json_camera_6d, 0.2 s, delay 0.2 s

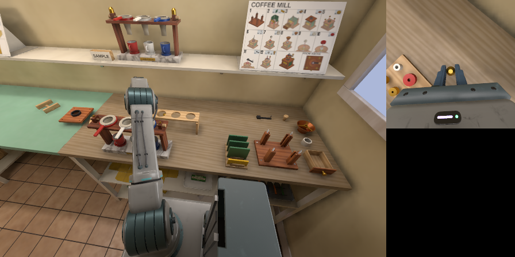R -356 -164 1004, -25 38 89, 80 -44 41, 21. Base. Head -83 46. Camera 1533, 0 -70 -72
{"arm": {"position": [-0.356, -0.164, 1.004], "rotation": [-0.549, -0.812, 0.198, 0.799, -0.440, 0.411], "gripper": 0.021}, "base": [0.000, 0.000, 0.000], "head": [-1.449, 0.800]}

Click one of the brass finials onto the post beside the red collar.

{"arm": {"position": [-0.381, -0.164, 0.911], "rotation": [-0.507, -0.833, 0.220, 0.831, -0.405, 0.380], "gripper": 0.000}, "base": [0.000, 0.000, 0.000], "head": [-1.448, 0.800]}
